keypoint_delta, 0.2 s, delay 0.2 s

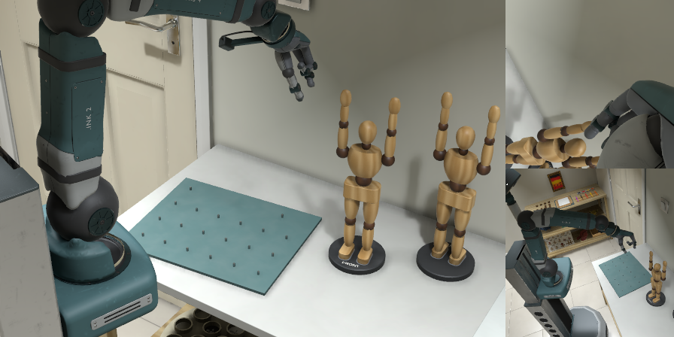R 102 736 1443, 31 94 -14, 40 0 91, 28, tips 15 17 124, 15 77 126, 6 44 74. Camera 1194, 0 54 84, 100 0 0

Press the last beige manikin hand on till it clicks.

R560519559526492510511492490t500509500i500489499m500500500
